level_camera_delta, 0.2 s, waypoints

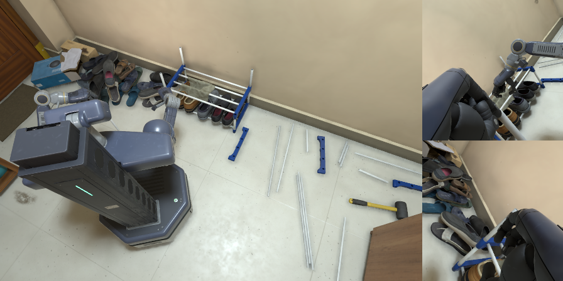R -360 1211 962, -17 94 30, -44 -34 83, 18, tips 17 23 107, 17 70 108, 6 43 74, -10 41 66, -21 39 60. L -648 1008 778, 46 88 11, -81 46 -36, 0, tips 21 -44 80, 17 -48 124, 7 -43 74, -10 -40 66, -22 -38 60. Base. Camera 1586, -5 88 48, 100 5 0

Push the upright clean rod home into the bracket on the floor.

R500501500500500500501t500501500i500500500m500500499r500500499l500500500 L501518500499500502500t501500500i500505498m500500500r500500500l500500501 B500500500
